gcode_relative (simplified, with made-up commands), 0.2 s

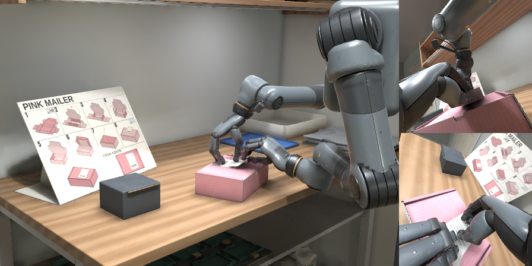R 443 -50 885, -15 -3 -99, 85 51 -15, 24, tips 17 25 123, 25 65 124, 6 66 124, -14 68 121. L 379 -64 901, 89 -18 -42, -45 -13 -89, 2, tips 16 -36 123, 24 -53 125, 6 -56 124, -13 -52 120. Base. Camera -160 1202 1292, 48 -85 -23, -87 -49 1

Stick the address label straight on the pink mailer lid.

T1 G91 G1 X0.0 Y0.0 Z0.0 A0.0 B0.0 C0.0 S31.6
T1 M100 (thumb) -1.1 -0.4 0.0
T1 M100 (index) 0.0 1.0 0.1
T1 M100 (middle) 0.0 1.0 0.1
T2 G91 G1 X-2.2 Y0.4 Z1.3 A0.0 B0.0 C0.0 S19.9
T2 M100 (thumb) 0.7 7.9 0.1
T2 M100 (index) 0.6 -7.6 0.5
T2 M100 (middle) 0.0 -5.0 -0.1
T2 M100 (ring) -0.6 -6.9 1.0
